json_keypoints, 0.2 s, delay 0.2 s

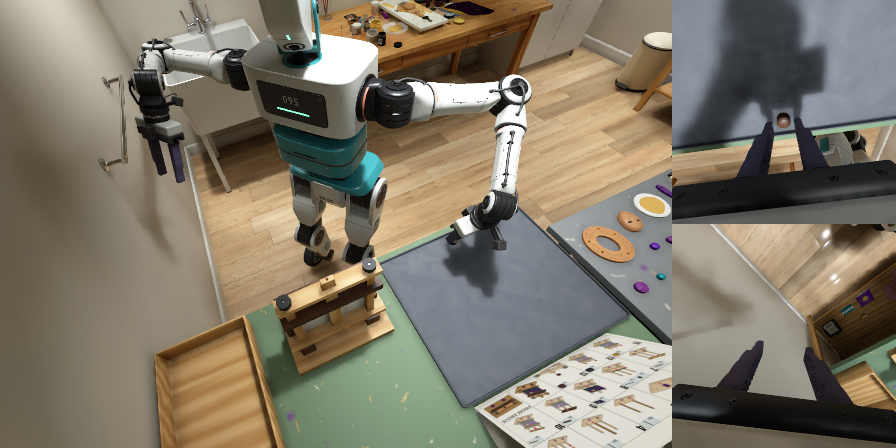R 375 -330 265, 35 0 -94, 0 100 0, 66. L 79 489 40, -19 -25 -95, 78 -62 0, 34. Base. Camera 715 474 906, -49 -33 -81, -47 88 -8
{"right": {"points": [333.3, -330.0, 378.1, 374.8, -373.3, 265.5, 374.8, -286.8, 265.4]}, "left": {"points": [101.9, 518.5, 154.2, 100.1, 472.2, 40.3, 57.9, 505.6, 40.1]}, "base": [0.0, 0.0, 0.000]}

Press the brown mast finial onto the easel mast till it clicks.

{"right": {"points": [333.2, -330.0, 378.0, 374.6, -373.3, 265.5, 374.7, -286.9, 265.4]}, "left": {"points": [101.8, 518.3, 135.9, 100.3, 472.2, 21.9, 58.1, 505.6, 21.7]}}
